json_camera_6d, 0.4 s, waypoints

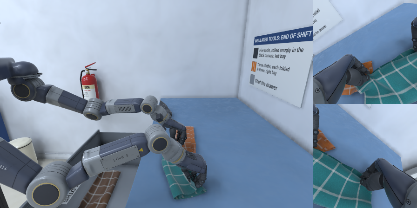R 131 265 592, 9 90 42, 99 -14 9, 0, tips 15 38 124, 21 48 125, 3 47 125, -13 47 122, -27 49 109. L 107 192 768, 12 98 19, -99 14 -9, 0, tips 15 -38 125, 22 -50 126, 3 -50 126, -13 -47 122, -28 -49 109. Base. Camera 1282, -4 -95 -30
{"right": {"position": [0.131, 0.265, 0.592], "rotation": [-0.143, -0.402, 0.905, 0.985, -0.144, 0.092], "gripper": 0.000, "thumb": [0.015, 0.038, 0.124], "index": [0.021, 0.048, 0.125], "middle": [0.003, 0.047, 0.125], "ring": [-0.013, 0.047, 0.122], "little": [-0.027, 0.049, 0.109]}, "left": {"position": [0.107, 0.192, 0.768], "rotation": [0.118, 0.172, -0.978, -0.986, 0.141, -0.094], "gripper": 0.000, "thumb": [0.015, -0.038, 0.125], "index": [0.022, -0.050, 0.126], "middle": [0.003, -0.050, 0.126], "ring": [-0.013, -0.047, 0.122], "little": [-0.028, -0.049, 0.109]}, "base": [0.000, 0.000, 0.000]}

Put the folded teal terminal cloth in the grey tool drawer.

{"right": {"position": [0.135, 0.263, 0.594], "rotation": [-0.156, -0.393, 0.906, 0.985, -0.133, 0.111], "gripper": 0.004, "thumb": [0.015, 0.035, 0.124], "index": [0.021, 0.059, 0.126], "middle": [0.004, 0.059, 0.126], "ring": [-0.013, 0.057, 0.122], "little": [-0.027, 0.060, 0.109]}, "left": {"position": [0.107, 0.192, 0.768], "rotation": [0.118, 0.172, -0.978, -0.986, 0.141, -0.094], "gripper": 0.000, "thumb": [0.016, -0.054, 0.120], "index": [0.020, -0.040, 0.122], "middle": [0.004, -0.045, 0.124], "ring": [-0.013, -0.047, 0.122], "little": [-0.028, -0.049, 0.109]}, "base": [0.000, 0.000, 0.000]}
